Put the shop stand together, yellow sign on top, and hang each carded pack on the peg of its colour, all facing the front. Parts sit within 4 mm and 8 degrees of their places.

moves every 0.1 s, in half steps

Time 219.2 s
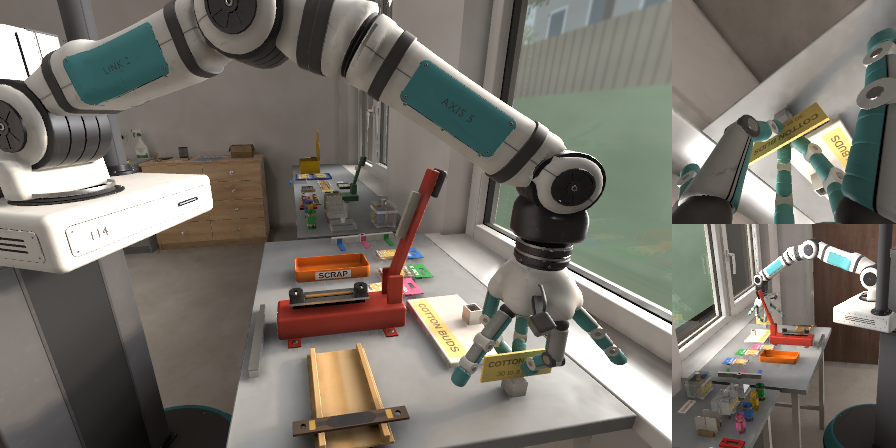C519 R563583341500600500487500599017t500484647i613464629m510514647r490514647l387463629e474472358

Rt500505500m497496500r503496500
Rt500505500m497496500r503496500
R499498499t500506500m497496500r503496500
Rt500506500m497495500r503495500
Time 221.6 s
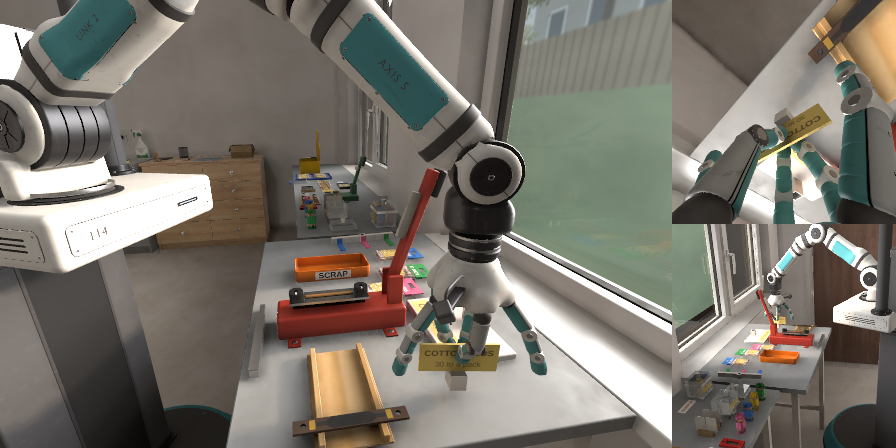C519 R539579340501600500504500600002t500494646i589471645m506508647r494508647l410471645e463452357

R435500497500512500500m494492495l501501501
R448504498499510501500
R466510498499508501500
R482512499
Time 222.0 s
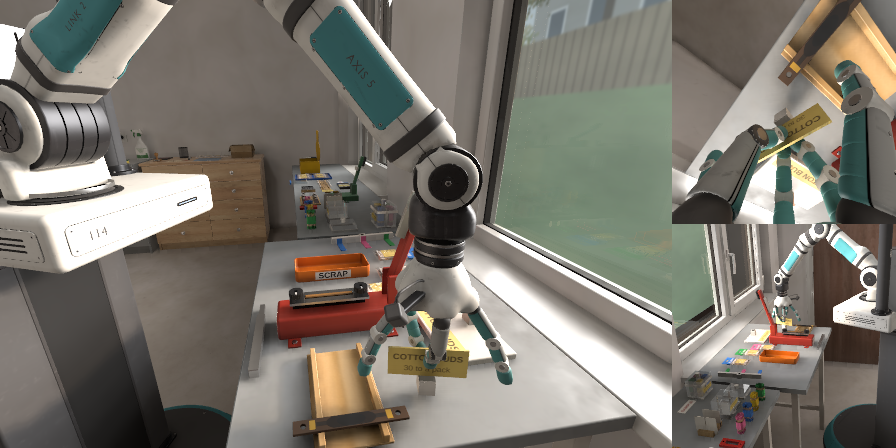C519 R530581340500600500511500599002t500494646i590471645m506508647r494508647l410471645e459447357

R491510497
R496506499
hold
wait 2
R497500500
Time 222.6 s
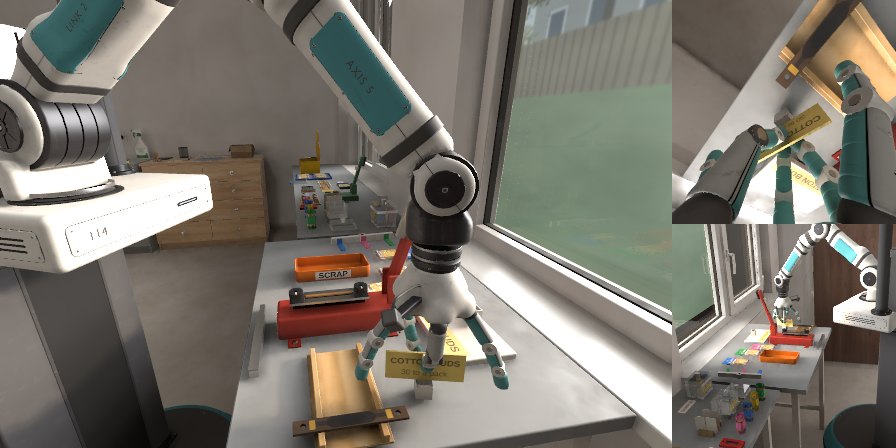C519 R529582340500600500511500599002t500494646i590471645m506508647r494508647l411471646e460447357

Rt500506497m495494496r505495496
R497500497t500502499m498498499r502498499
R497500497t500499500m500501500r499500500
R499500499
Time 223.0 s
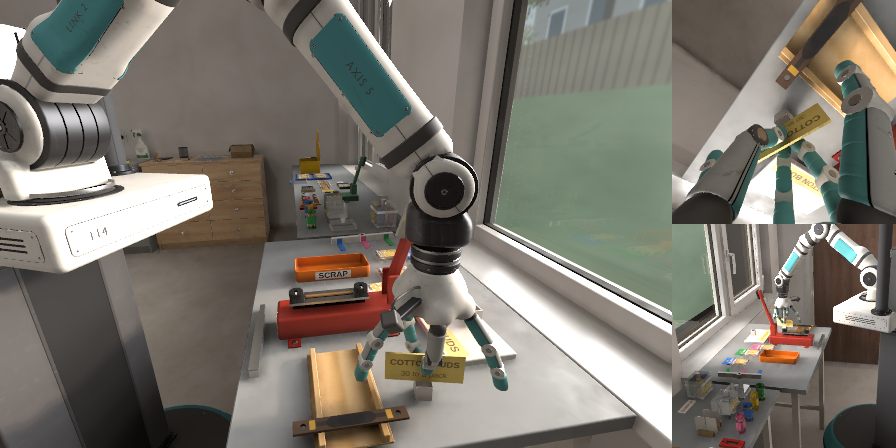C519 R529583339500600500511500599004t500493647i590471645m507509648r493509648l411471646e460447357

Rt500499499m501501499r500501499
Rr500501499
Rt500497500m502502500r499502500
Rt500492500i508497496m503504500r497505500l492497496
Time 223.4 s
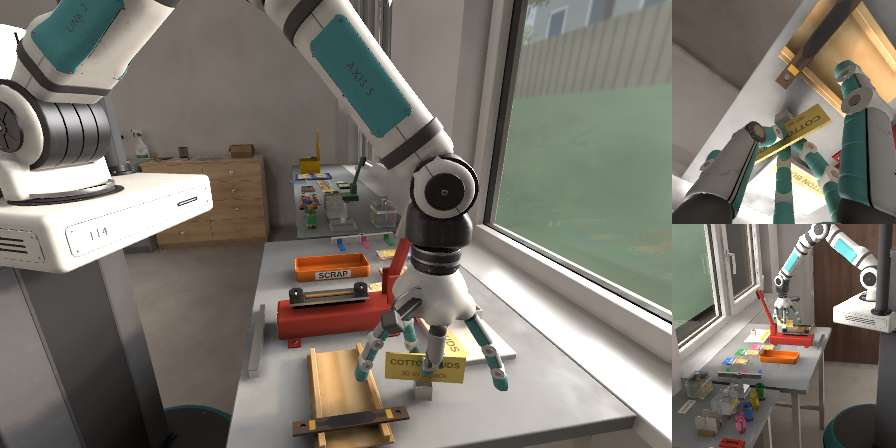C519 R529583340500600500511500599007t500491646i590471645m508510647r492510647l411471646e460447357

Rt500490501i513496492m504506500r496506500l487495492
R499486499501502499500t500493500i513496492l484494489
R499472499t500499500i512496491m499500500r500500499l486495490
R500462500500514500500t500499500i509497494m500501500r499501500l489497491
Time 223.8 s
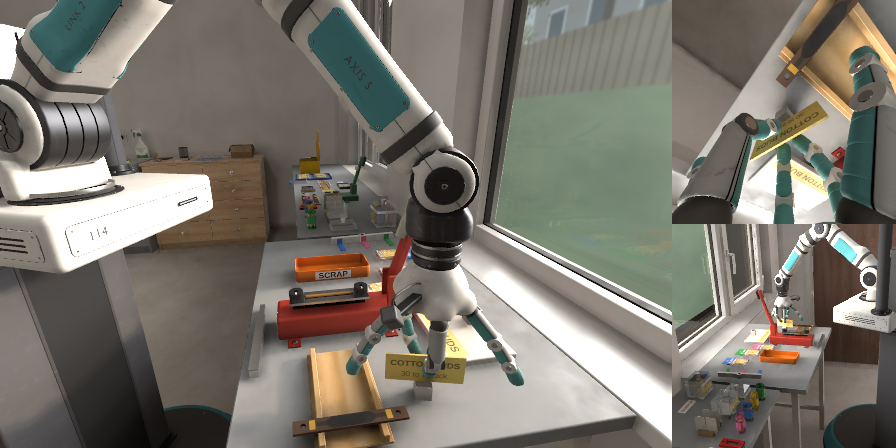C519 R529580340501600500512500599020t500482647i603467637m511515647r489515647l395466636e458446357

R506460503500530500500t500495500i507498495m502503500r498504500l493498494
R510468504500542500500t500491500i505498496m505507499r495507500
R513478504501550499500t500489500i504499497m507509500r494509500
R516486504501552499500t500489500m507510500r493509500
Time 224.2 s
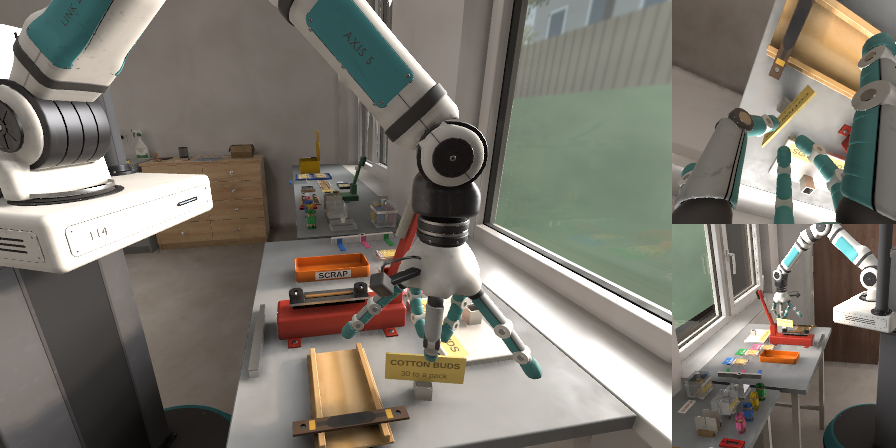C519 R531574340501600500540500592034t500474647i612464630m514520646r485520647l388464630e457444358

R516488504501552499500t500489500m507510500r493510500
R513492504500554500500t500489500m507510500r493510500l499500499
R513492504500554500500t500489500i501499499m507510500r493510500
R514492505501552499500t500489500m507510500r493510500
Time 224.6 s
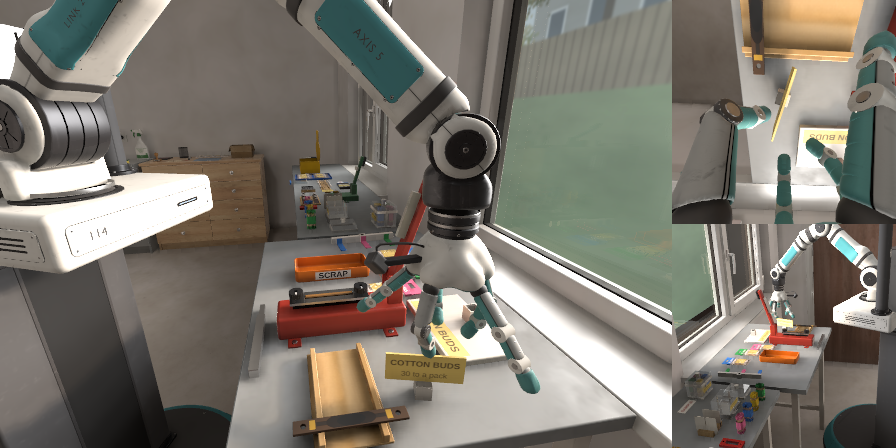C519 R535572341501600500572499569062t500460647i612464630m523532647r477532647l388464629e458444359

R514494505501552499500t500489500m507510500r493509500
R514494505501554499500t500489500m507509500r493509500
R514494505500554500500t500489500m507509500r493509500
R512496505500554500500t500489500m507510500r493510500
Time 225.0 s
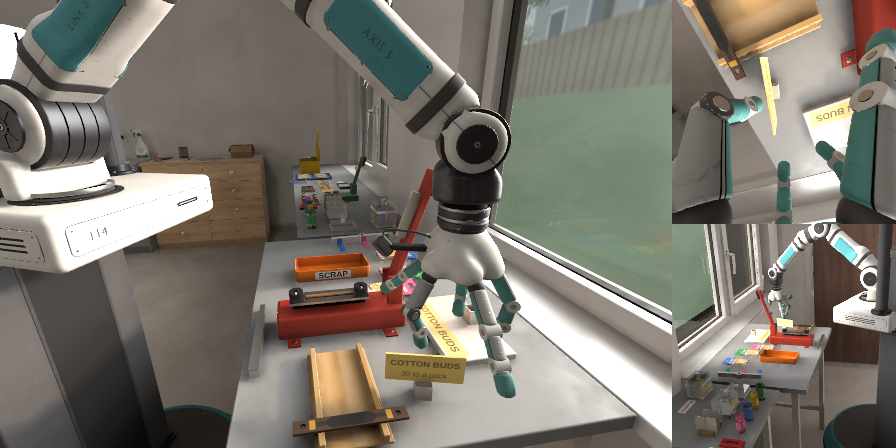C519 R539571343501600500594499535090t500446647i613463629m531543647r469542647l387464629e459446360

R513496507501552499500t500489500m507510500r493510500
R513494507501552499500t500489500m507510500r493510500
R514494505500554500500t500489500m507509500r493510500
R514496505500554500500t500489500m507509500r493510500
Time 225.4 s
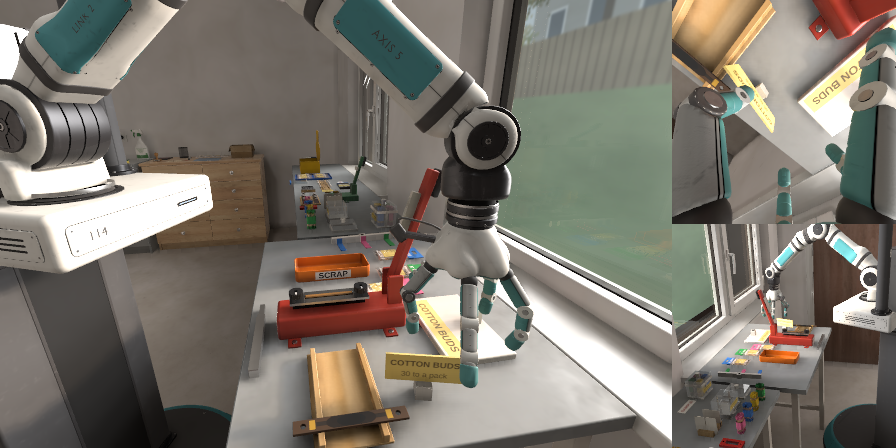C519 R542570344501600499600499496118t500432647i613463629m539554647r461554647l387464629e460447360

R513496507499552499500t500489500m507509500r493509500
R513496507499552499500t500489500m507510500r493509500
R513496507499554499500t500490500m506508500r494508500
R514494505500554500500
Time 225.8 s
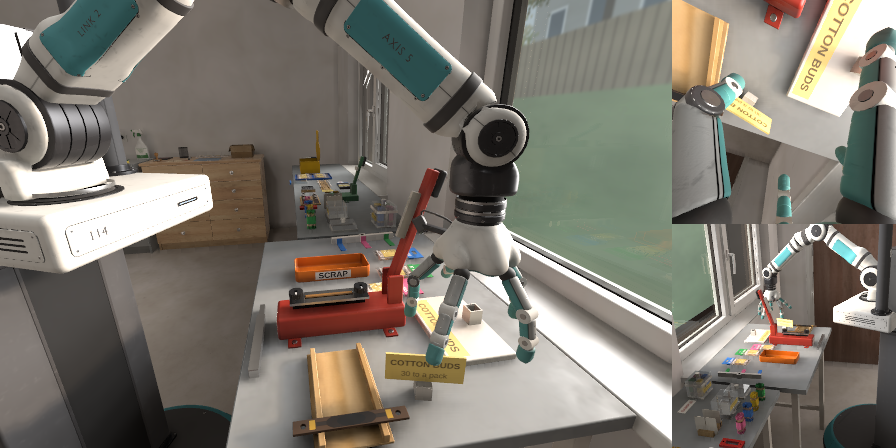C519 R545570346501600498590498457147t500418647i613463629m548566647r452566647l387464629e462449362

R514494505500552500500
R514496505500552497500
R514494505500552497500t500501500
R516492504500554500500
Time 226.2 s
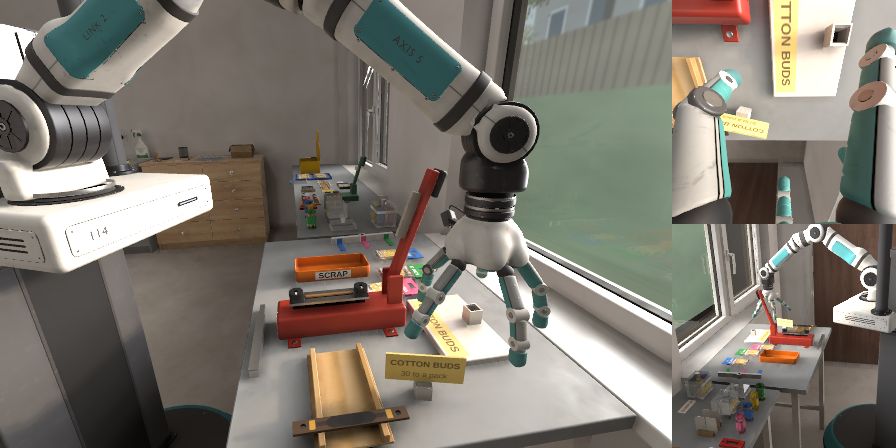C519 R549569347501600497567497425153t500415647i613463629m550568647r450568647l387464629e464451362

R514494505500554500500
R513498507501552499500
R513498507501552499500
R513498507500554500500
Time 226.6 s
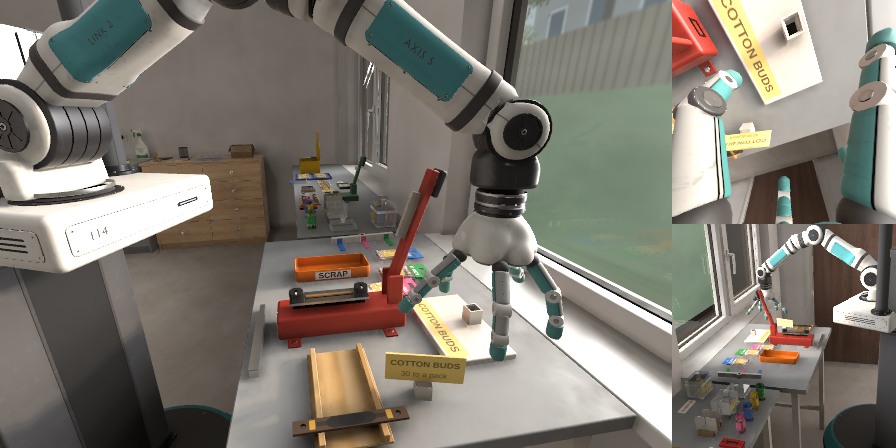C519 R553569349500600497532498405152t500416647i613463629m550568647r450568647l387464629e466454363

R509502508499554499500
R507504510500552497500
R507504510501552499500
R506506511501554499500
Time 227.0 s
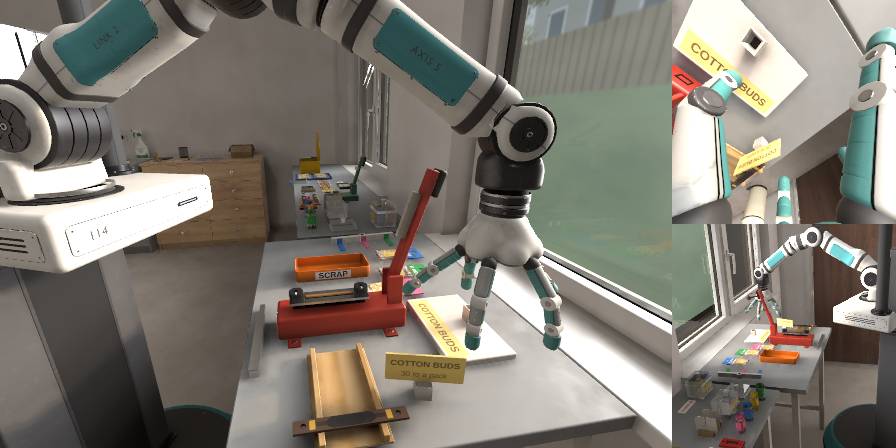C519 R555570351499600498492497400152t500416647i613463629m550568647r450568647l387464629e467457364

R503510511501554499500
R503512511501552499500
R503514511501552499500
R502514513500552497500
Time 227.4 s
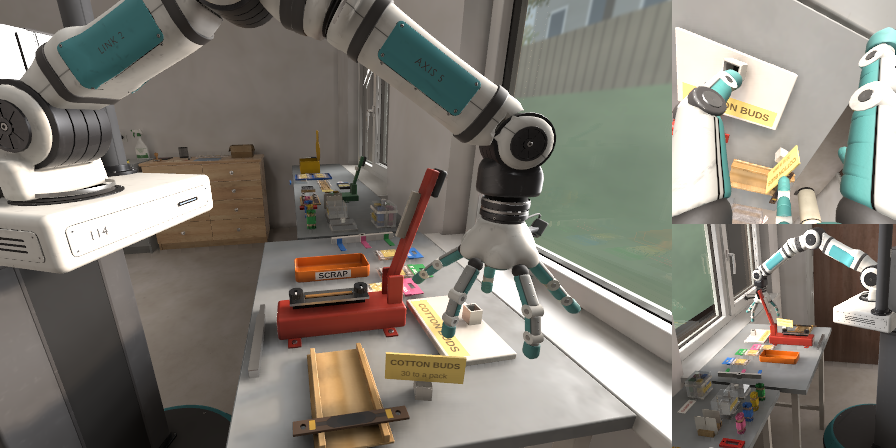C519 R556573354499600499454498411152t500416647i613463629m550568647r450568647l387464629e469459365

R500516514500554500500
R500518514500554500500
R499520513501552499500
R499524513501548499500
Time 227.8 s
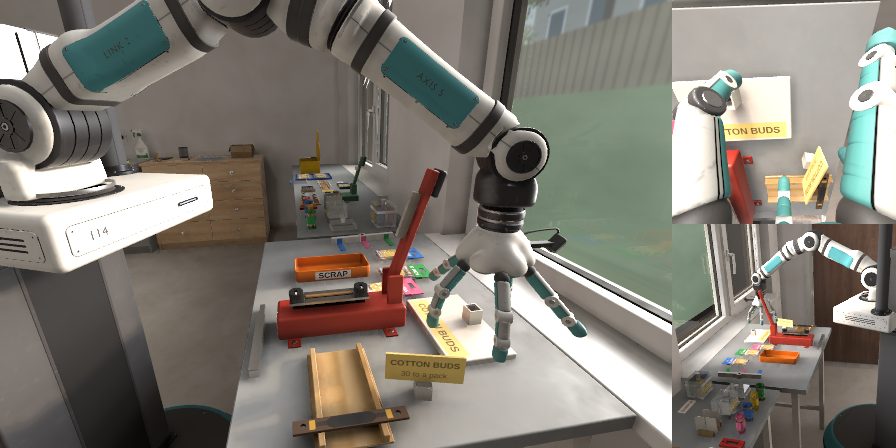C519 R557577357499600499423499437152t500416647i613463629m550568647r450568647l387464629e470461366

R499528510501542499500
R499530507501528499500
R499528501500514500500
R497518500500504500500
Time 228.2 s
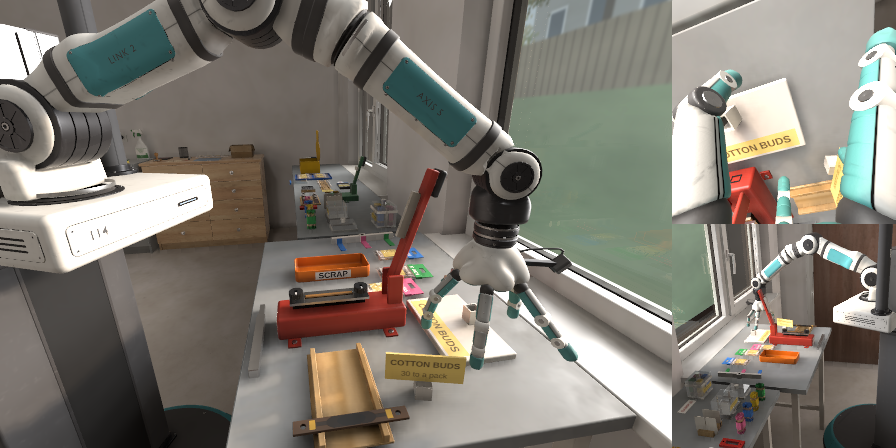C519 R557584359499600500410499455152t500416647i613463629m550568647r450568647l387464629e472465367

R499506499
hold
hold
R497508500
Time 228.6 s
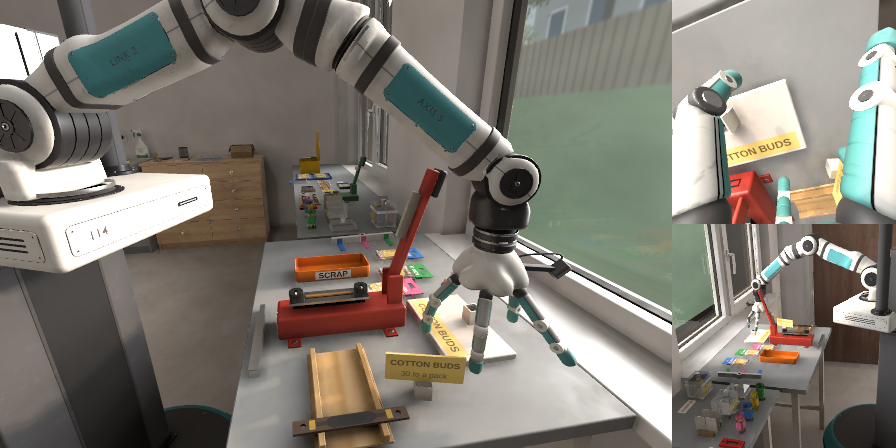C519 R557585359499600500411499455152t500416647i613463629m550568647r450568647l387464629e473466366

R497522500
R497530497
R497528497
R497522497
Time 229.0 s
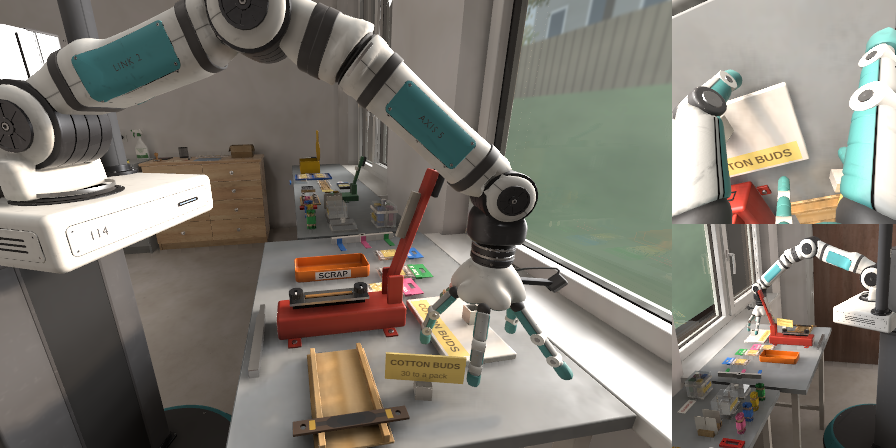C519 R557591359499600500411499455152t500416647i613463629m550568647r450568647l387464629e474469366

R496516499t500501500
R499512499500500497500t500505500m497497500r502497500
R499508499t500508500m495494500r505494500
R497504500t500510500m494492500r506492500
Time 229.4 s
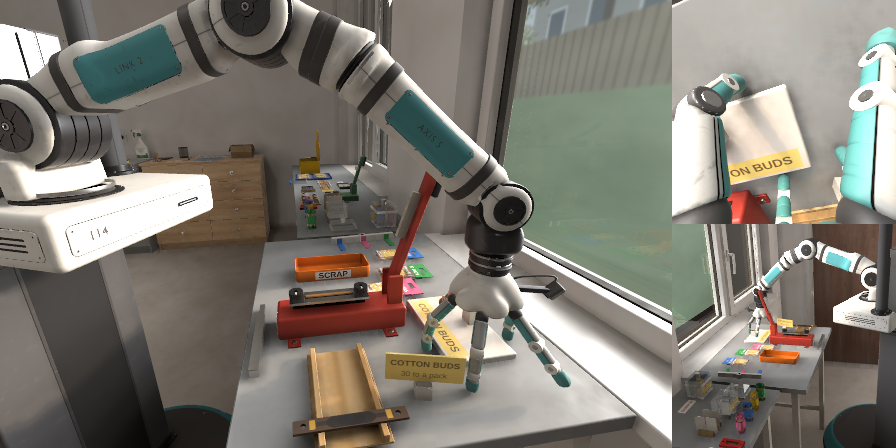C519 R557594359500600500411500455140t500423647i613463629m546563647r454564647l387464629e475471366

Rt500508499m494491499r506492499
Rt500506500m494492500r506492500
Rt500505500m494491500r506491500
Rt500501500m497496500r503496500
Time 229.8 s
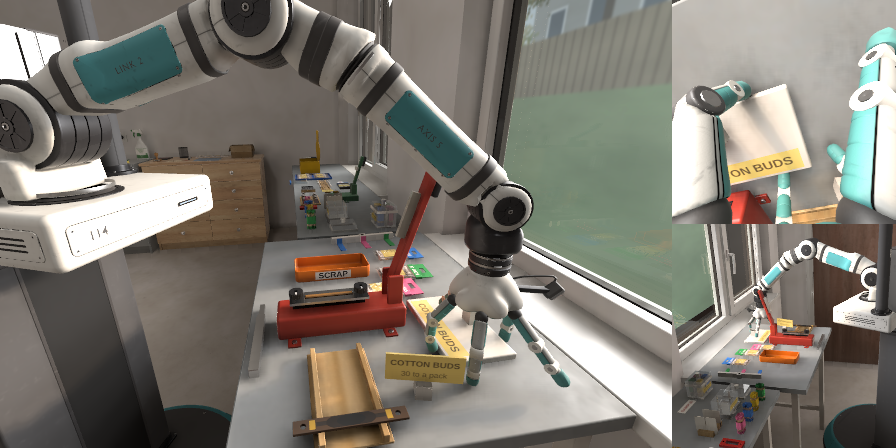C519 R557594359500600500411500455121t500430647i613463629m539554647r459556647l387464629e475471366

R497500497t500493500m497496500r499500500
Rt500503501i499500500m498497500r503495500l501500501
Rt500518500i497501503m491487499r511485500l504501504
Rt500533498i494502505m484478497r518476498l506502505
Rt500532496i494502505m484479497r519474497l506502505
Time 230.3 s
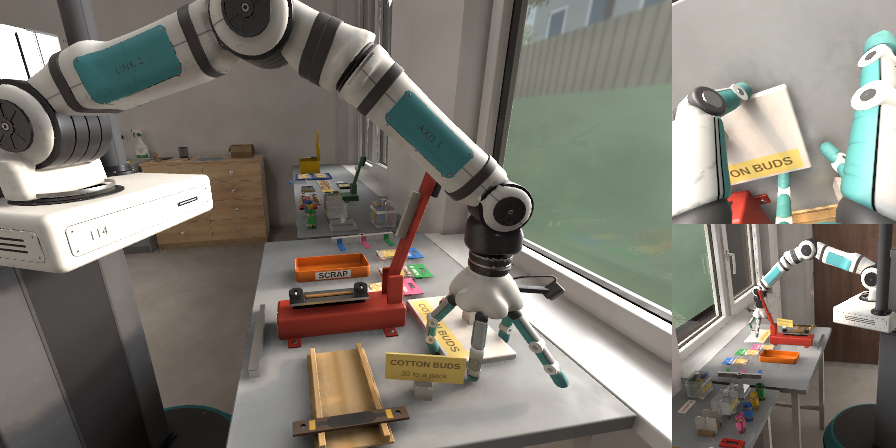C519 R557594359500600500411500455110t500432647i610464632m531542646r460556646l390465632e475471366

Rt500534495i494502505m487483496r521469495l506502505
Rt500527497i494502505m496495499r516473497l506502505
Rt500520498i494502505m503504501r511478498l506502505
Rt500514499i494502504m506509502r508482499l506502504
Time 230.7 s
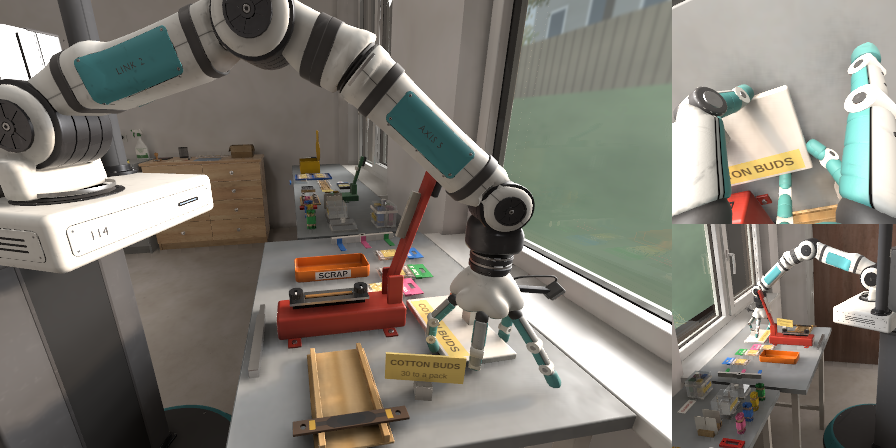C519 R557594359500600500410500456100t500433647i603466638m522531644r461557646l395466636e475471366

Rt500508500i494502504m508511502r505485500l506502504
Rt500507500m507510502r505487500l506502504
Rt500506500i497501502m506508501r504489500l506502504
Rt500505501i500500499r504490501l505502503
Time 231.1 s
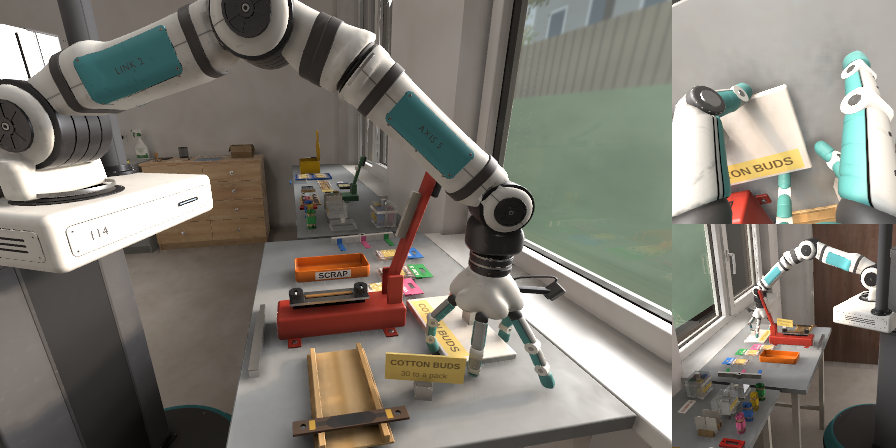C519 R557594359500600500410500456109t500431646i597468641m529541646r460556646l397466637e475471366

Ri503499498m504506501r504491501l503501502
Rt500505500i505499496r504492500l502501501
Rt500505500i506498496r503493500l499500500
Rt500504500i506498496r504494500l498500499
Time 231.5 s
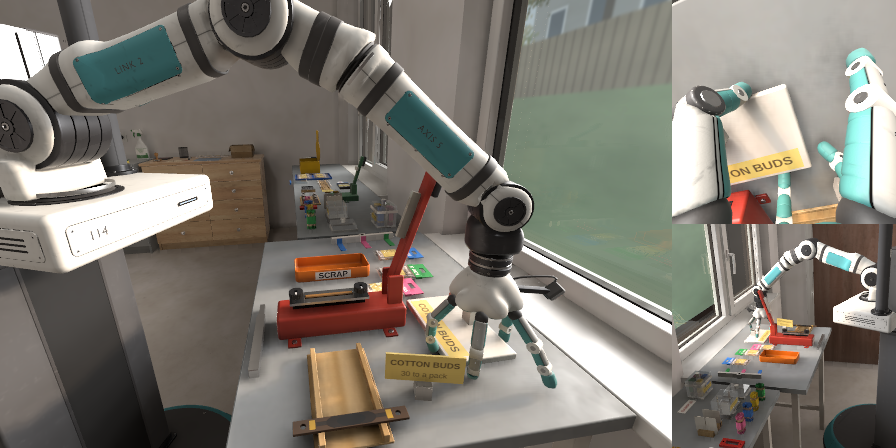C519 R557594359500600500410500456112t500430646i601467639m531544646r460556646l396466636e475471366

Ri506498496m503504500l497500498
Ri505499496l495499496
Rt500505500i504499497m501501500
R499498499t500512500i501500499m494492499r508488500l496499496
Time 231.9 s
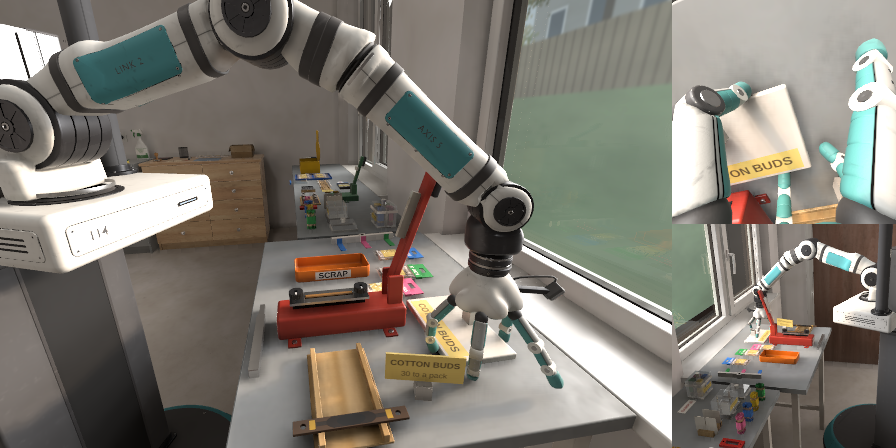C519 R557594359500600500410500455114t500430646i607465634m533546646r460556646l392465634e475471366

Rt500521499i497501502m489485497r514482499l501500500
Rt500530497i495501504m486480495r519475497l504501503
Rt500530497i494502505m493490498r519474497l506502505
Rt500532496i494502504m496494499r520470496l506502505
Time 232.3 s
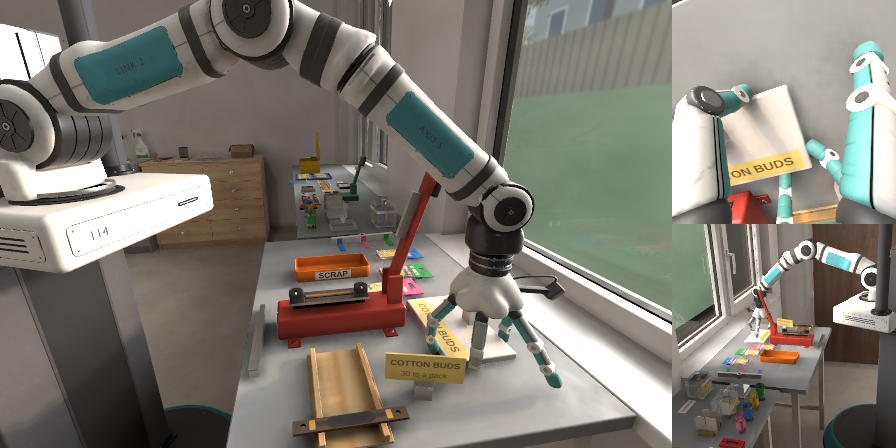C519 R557594359500600500410500456099t500433646i604466637m522530643r462557646l394466635e475472366

Ri494502504m498498500r520469495l506502504
Ri496501503r519468495l506502504
Ri494502503m497498499l506502504
Ri496501502l506502504
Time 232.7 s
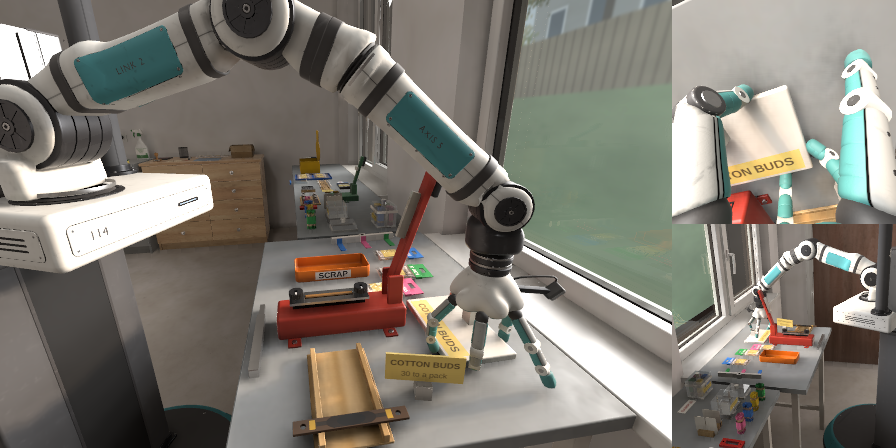C519 R557594359500600500410500456099t500433646i598468641m522530643r462557646l396466637e475472366

Ri499500501r518467495
Ri497501502l506502504
Ri498501501r517467495l506502504
Ri501500499m496498499
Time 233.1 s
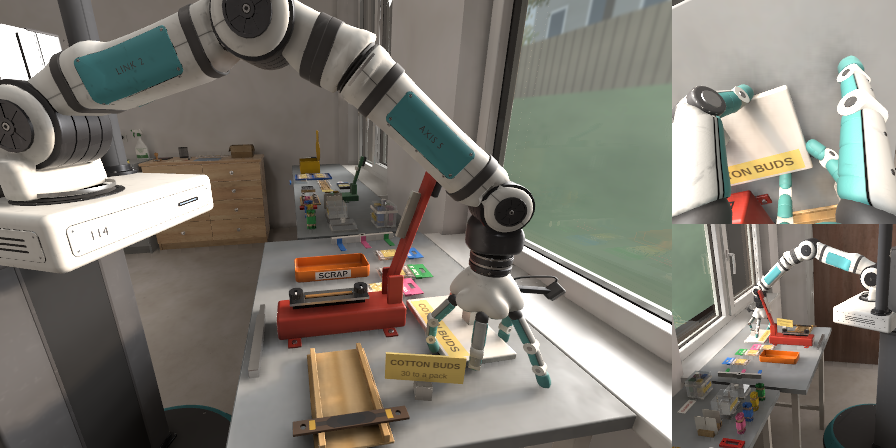C519 R557594359500600500410500456098t500433646i593470644m522530643r462557646l397467637e475472366

Ri501500499
Ri499500500r517466495
R500498492499494499500
R507498487499490499500i497501502r516466495l506502504
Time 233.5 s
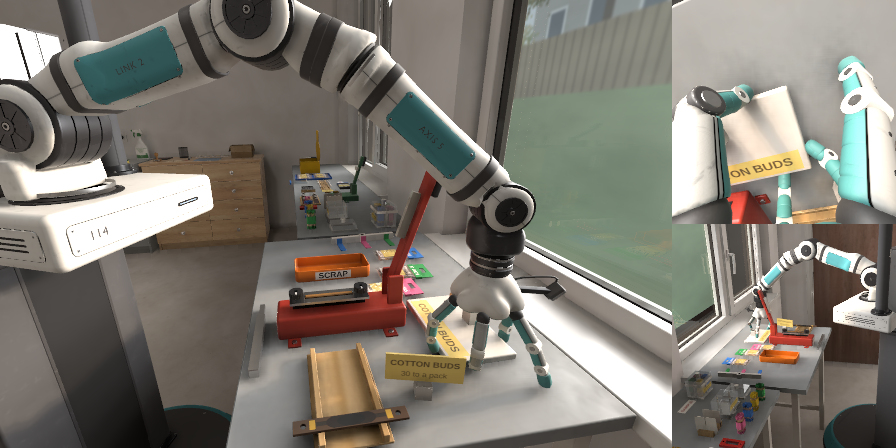C519 R557594359500600501411500454098t500433646i593470643m520530643r459556646l397466637e475472366

R515496481499486499500i496501502r517468496
R520496475499484499500
R524496471499484499500t500527497i499500500m501498500r524469496
R526496469499484499500t500527496i499501500r529470497l506503504
